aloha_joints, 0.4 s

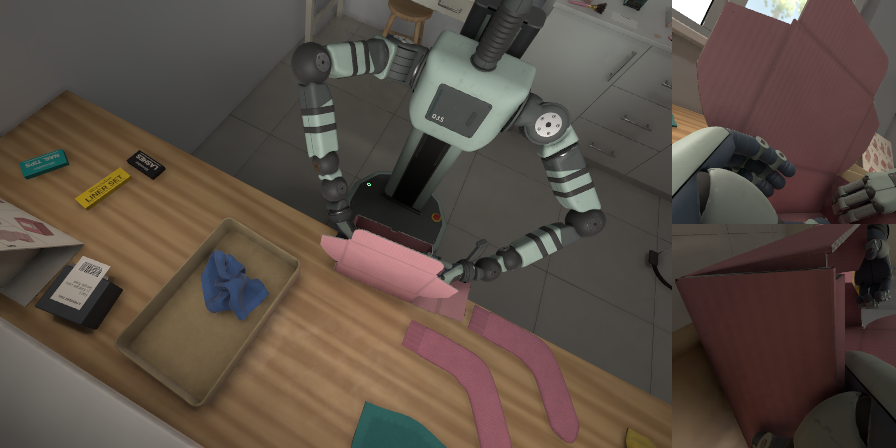R joints 114 30 29 105 -6 5 -123, 543 -103 769, 56 -3 -82, 0 100 -3, 14, tips 12 26 104, 17 52 105, 3 53 105, -10 52 102. L joints 38 58 105 101 -19 -23 -47, 481 100 821, -2 -99 -11, -97 5 -25, 40, tips 18 -14 104, 18 -67 105, 4 -67 105, -8 -68 102. Torso joints 624. Base. Camera 915 -48 1664, -44 -11 -89, -45 88 11
[0.655, 1.019, 1.828, 1.768, -0.327, -0.395, -0.812, 0.50, 0.018, -0.014, 0.104, 0.018, -0.067, 0.105, 0.004, -0.067, 0.105, -0.008, -0.068, 0.102, 1.987, 0.521, 0.514, 1.826, -0.105, 0.086, -2.140, 0.17, 0.012, 0.026, 0.104, 0.017, 0.052, 0.105, 0.003, 0.053, 0.105, -0.010, 0.052, 0.102, 0.624, 0.000, 0.000, 0.000]

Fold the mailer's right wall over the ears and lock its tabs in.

[0.644, 1.005, 1.825, 1.740, -0.327, -0.410, -0.799, 0.53, 0.013, -0.013, 0.104, 0.018, -0.067, 0.105, 0.004, -0.067, 0.105, -0.011, -0.067, 0.102, 1.960, 0.509, 0.515, 1.805, -0.115, 0.089, -2.143, 0.00, 0.018, 0.066, 0.081, 0.016, 0.029, 0.094, 0.004, 0.041, 0.100, -0.010, 0.048, 0.102, 0.624, 0.000, 0.000, 0.000]
